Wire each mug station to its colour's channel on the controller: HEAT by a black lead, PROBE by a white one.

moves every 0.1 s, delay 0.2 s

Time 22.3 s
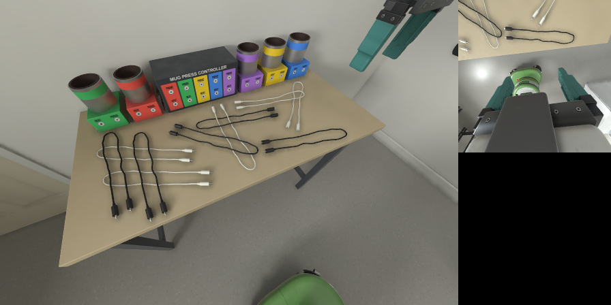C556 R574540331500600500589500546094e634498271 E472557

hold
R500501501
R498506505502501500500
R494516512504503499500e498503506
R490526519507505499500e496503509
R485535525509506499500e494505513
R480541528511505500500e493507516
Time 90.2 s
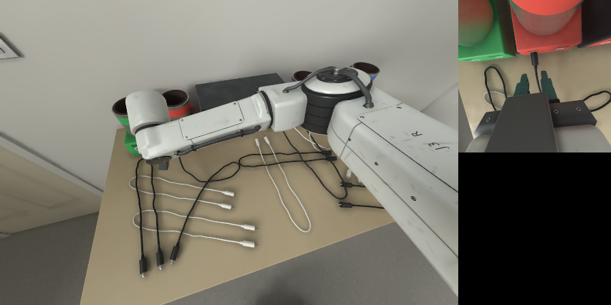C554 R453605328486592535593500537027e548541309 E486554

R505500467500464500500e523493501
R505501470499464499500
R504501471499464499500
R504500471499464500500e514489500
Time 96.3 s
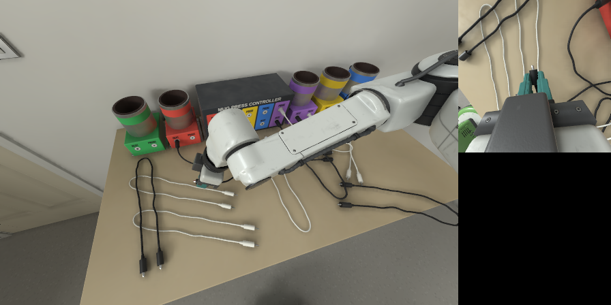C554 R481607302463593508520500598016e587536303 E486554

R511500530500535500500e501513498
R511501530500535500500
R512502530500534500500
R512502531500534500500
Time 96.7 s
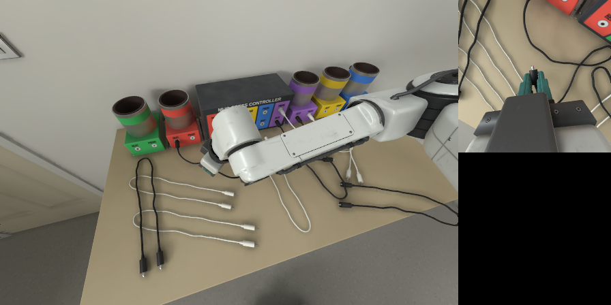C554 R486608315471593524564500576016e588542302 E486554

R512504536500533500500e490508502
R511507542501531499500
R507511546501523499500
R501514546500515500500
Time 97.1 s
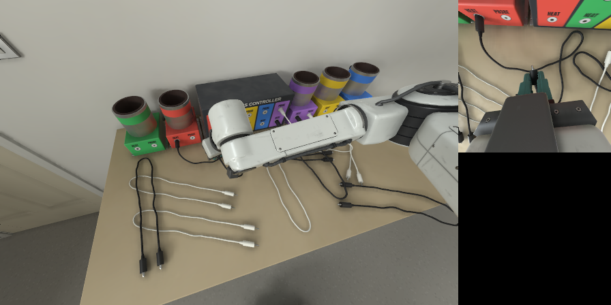C554 R491609330486593535592500539016e584547302 E486554

R498512538e486505503
R496509526e489501503
R497505514501500500500
hold
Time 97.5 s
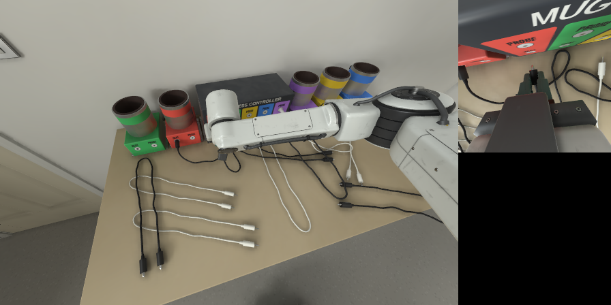C554 R491615346491593536597500526016e579549303 E486554

hold
hold
R499499502
R498499505
R498499506
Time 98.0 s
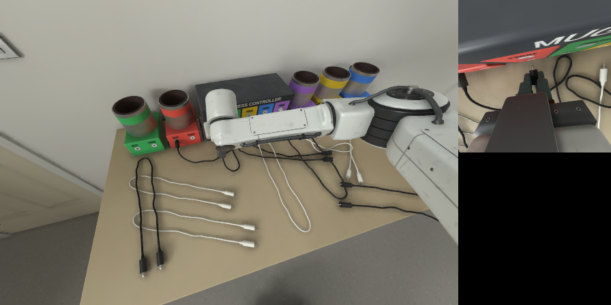C554 R490615347491593536597500525016e578549304 E486554

R499499505
R499499504
R499499505
R498500506
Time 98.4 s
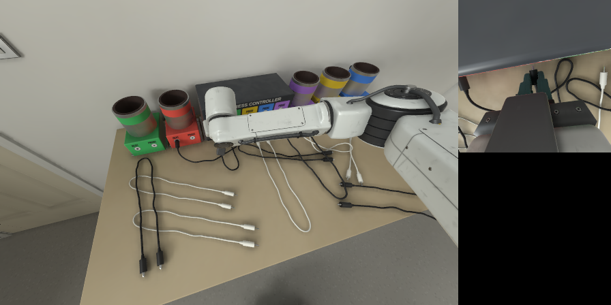C554 R490615349491593536597500525016e577549304 E486554

R498500508
R497499509
R497499510
R497499512
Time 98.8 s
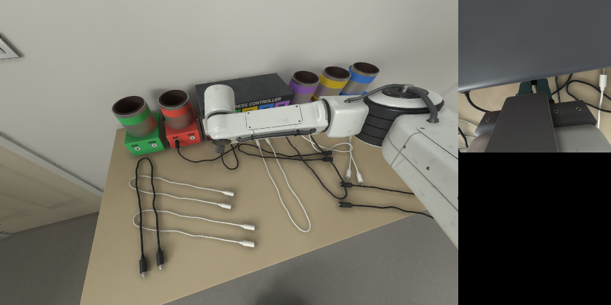C554 R489615351491593535597499525016e575549304 E486554

R497499512
R497499511
hold
hold
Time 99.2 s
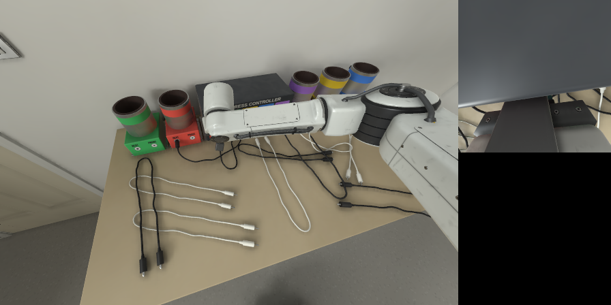C554 R489615352492594534597499525016e574549305 E486554

hold
R498499508
R499499505e504499499
R499499504
hold
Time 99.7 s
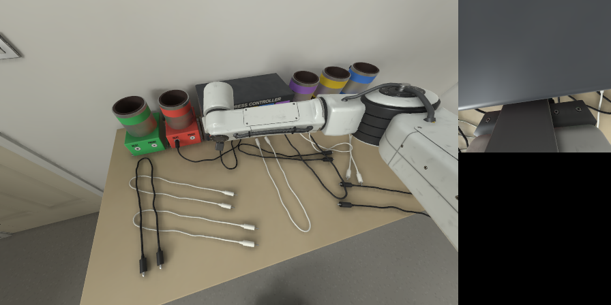C554 R489615352491593535597499525016e575549305 E486554

hold
R499498502
R500498499502500501511
hold
hold
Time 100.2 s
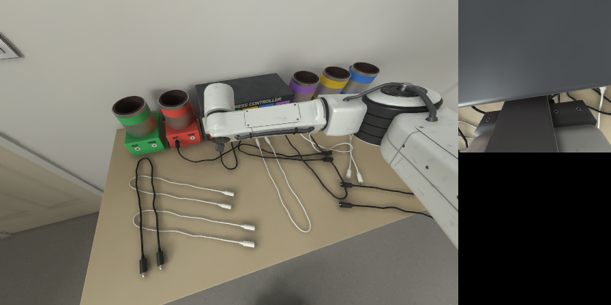C554 R489615352491593536597500525016e575549304 E486554

hold
hold
hold
R500499498
R501491493
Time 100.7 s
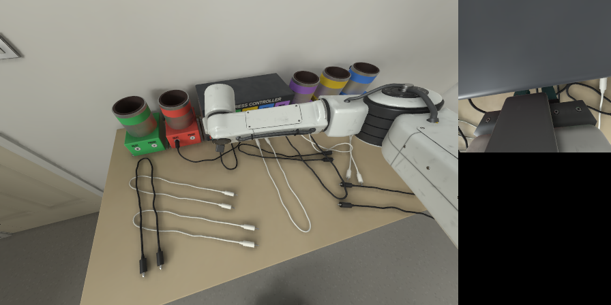C554 R489615352491593537597500525027e576549304 E486554

R501481485500499500500
R497476471500496500500e507487501
R491477459500490500500e507486501
R488485455500481500500e507489500
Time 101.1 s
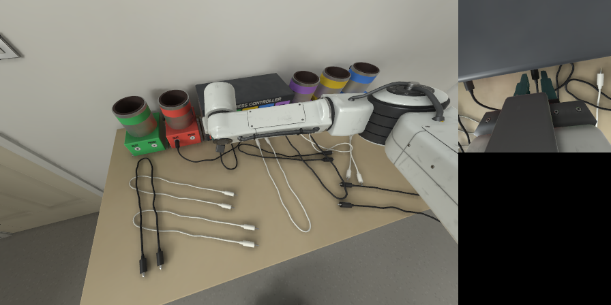C554 R489610347490592537596500526027e578546304 E486554

R486494456499473500500
R486499462499468500500
R487500467499466500500
R489501471500466500500e508490499
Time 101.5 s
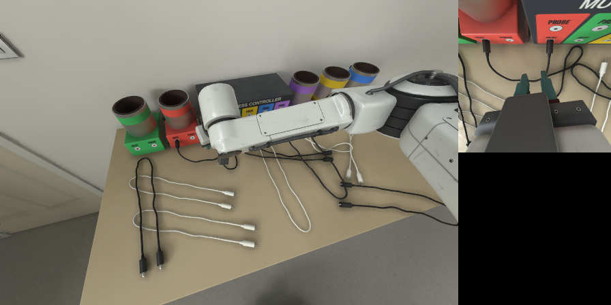C554 R484605329480593532584500554027e582543304 E486554

R490501472500465500500
R490500473500465500500
R490500474499466500500
R490500474499466500500e495486503
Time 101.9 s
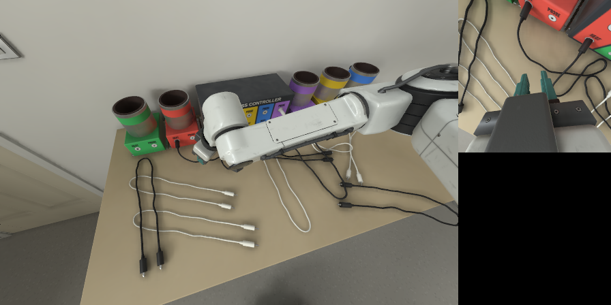C554 R479605317467593518548500588027e584539304 E486554

R490500473500465500500e492484504
R490500473500465500500e487484505
R490500473500465500500
R490500474500466500500
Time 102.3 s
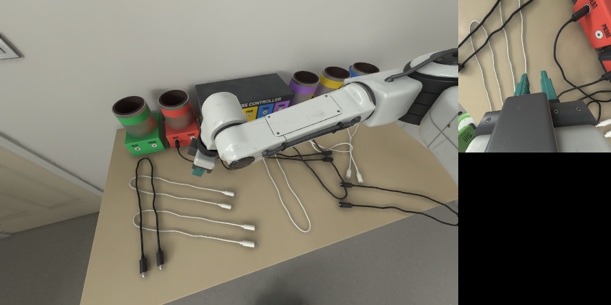C554 R475605306462593500500500600027e581533305 E486554

R490500474500466500500
R490500474500465500500
R490500473500465500500e473496505
R490500473500465500500
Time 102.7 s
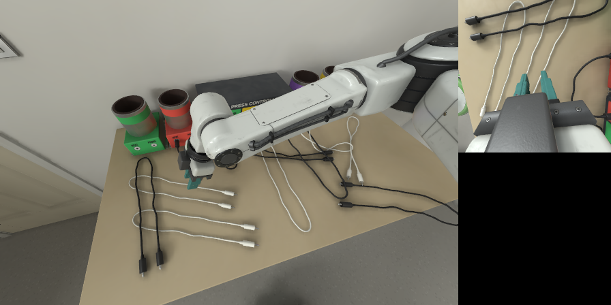C554 R470605295467593482453500588027e572530307 E486554

R490500474500465500500
R490500474500466500500e467501503
R490500473500466500500e464500501
R490500473500466500500
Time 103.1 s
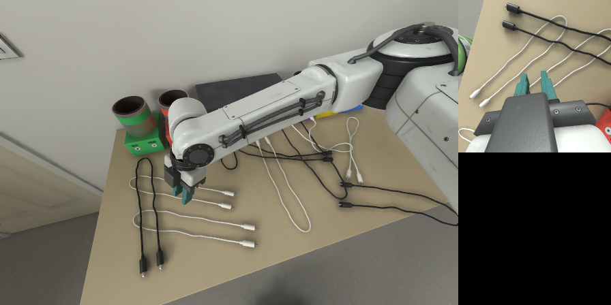C554 R466605284479593468416500554027e560530309 E486554

R489499473500466500500
R488502469500466500500
R487500466500467500500e455502494
R486501461500471500500e455501492
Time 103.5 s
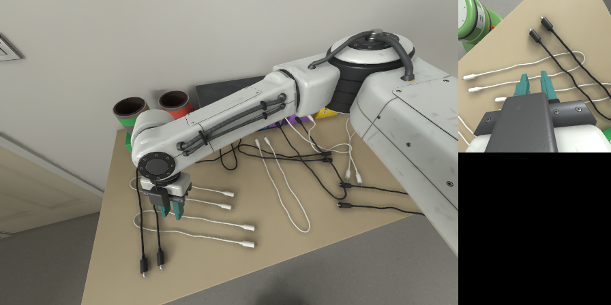C554 R461607273497593462400500508027e544533309 E486554

R485503460500477500500e457503490
R487506467500486500500e467505491
R491509477500494500500
R496506489
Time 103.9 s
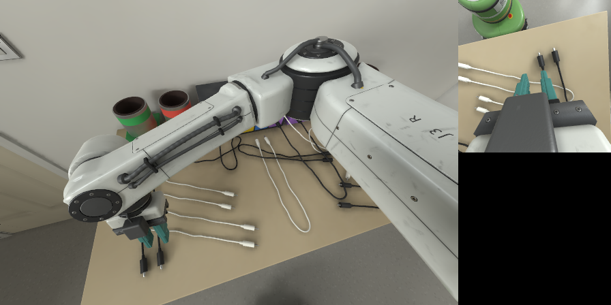C554 R455607257511593464405500470027e527533305 E486554

R499502496500500500500
R500500500
hold
hold
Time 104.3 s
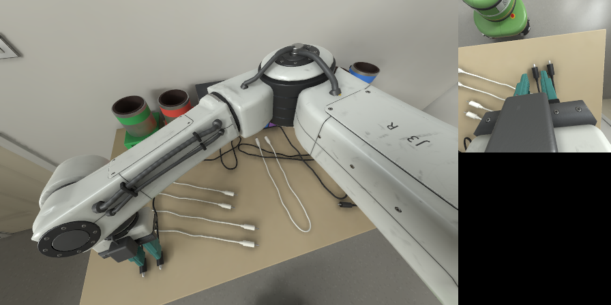C554 R454609253513593464406500467027e524534305 E486554

R500510500
R500520499
R501526499500499500500
R501526500e496512497
R500522500e499511498
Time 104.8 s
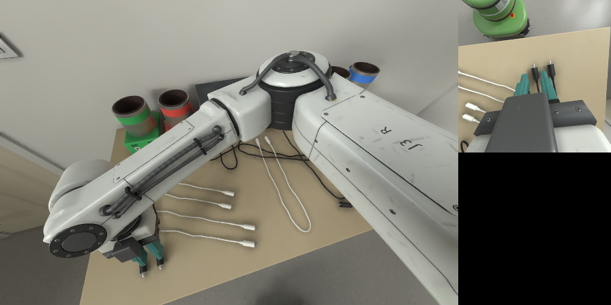C554 R454614253513593464406500467027e524539304 E486554

R500515499e498508498
R500507500
R500502500
hold
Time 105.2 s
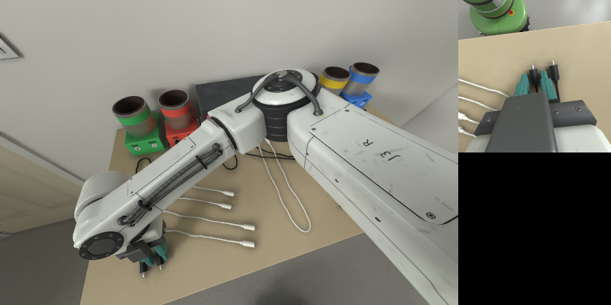C554 R454623253513593464406500466027e523542303 E486554

R500500500500500500473
hold
hold
hold
hold
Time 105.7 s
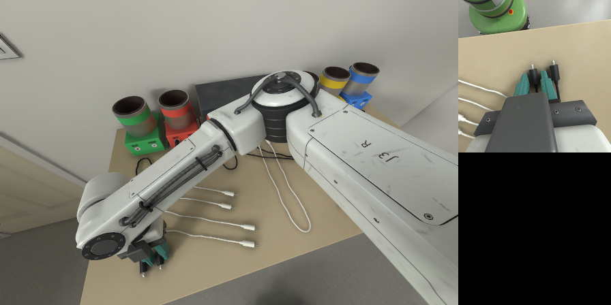C554 R454623253513593464406500466021e523542303 E486554

hold
hold
hold
R500488501
R498476504500502500500
